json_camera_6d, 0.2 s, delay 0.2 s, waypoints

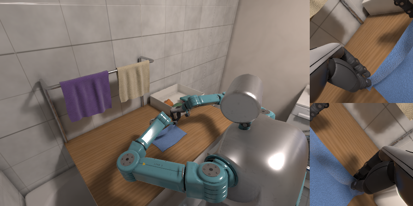R 139 125 1094, -5 83 56, -83 -34 44, 2, tips 16 33 126, 20 51 126, 5 50 126. L -1 189 989, -4 82 57, 44 52 -73, 2, tips 15 -33 125, 22 -49 125, 4 -51 125. Base. Camera 762, -1 -86 -51
{"right": {"position": [0.139, 0.125, 1.094], "rotation": [-0.553, 0.442, -0.706, -0.832, -0.342, 0.438], "gripper": 0.002, "thumb": [0.016, 0.033, 0.126], "index": [0.020, 0.051, 0.126], "middle": [0.005, 0.050, 0.126]}, "left": {"position": [-0.001, 0.189, 0.989], "rotation": [0.895, -0.226, 0.385, 0.444, 0.524, -0.727], "gripper": 0.002, "thumb": [0.015, -0.033, 0.125], "index": [0.022, -0.049, 0.125], "middle": [0.004, -0.051, 0.125]}, "base": [0.000, 0.000, 0.000]}

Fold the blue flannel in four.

{"right": {"position": [0.158, 0.151, 1.094], "rotation": [-0.552, 0.468, -0.691, -0.826, -0.423, 0.373], "gripper": 0.000, "thumb": [0.017, 0.049, 0.121], "index": [0.020, 0.045, 0.123], "middle": [0.005, 0.044, 0.123]}, "left": {"position": [0.019, 0.215, 0.989], "rotation": [0.893, -0.207, 0.399, 0.438, 0.607, -0.663], "gripper": 0.000, "thumb": [0.016, -0.046, 0.121], "index": [0.021, -0.040, 0.122], "middle": [0.004, -0.048, 0.123]}, "base": [0.000, -0.001, 0.000]}
